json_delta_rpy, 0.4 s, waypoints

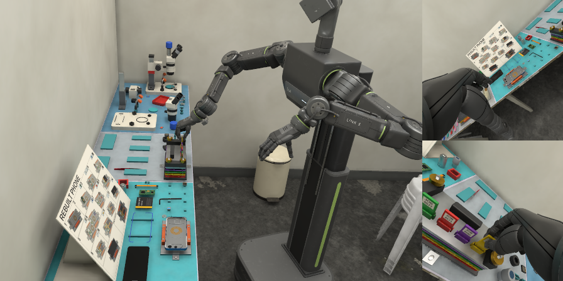R 505 -305 120, 7 -2 -100, 95 -31 7, 0, tips 12 35 104, 20 45 106, 6 46 105, -9 35 47, -18 34 43. L 387 323 387, 0 0 -100, -97 25 0, 81, tips 13 10 103, 18 -89 104, 3 -90 105, -11 -90 102, -24 -88 86. Base. Camera 991 1235 1016, -33 -81 -48, -94 34 7

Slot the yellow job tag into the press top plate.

{"right": {"position": {"x": 0.0, "y": 0.0, "z": -10.0}, "thumb": {"thumb_x": 6.4, "thumb_y": 35.6, "thumb_z": -22.5}, "index": {"index_x": -4.9, "index_y": -18.4, "index_z": -9.8}, "middle": {"middle_x": -1.9, "middle_y": -16.2, "middle_z": -10.2}, "ring": {"ring_x": 0.3, "ring_y": -0.3, "ring_z": 0.5}, "little": {"little_x": 0.4, "little_y": 0.0, "little_z": 0.0}}, "left": {"position": {"x": -0.1, "y": 0.0, "z": 0.1}, "rotation": {"roll": 0.1, "pitch": -0.2, "yaw": 0.1}}, "base": {"forward": 0.0, "left": -0.2, "turn_left": 0.0}}
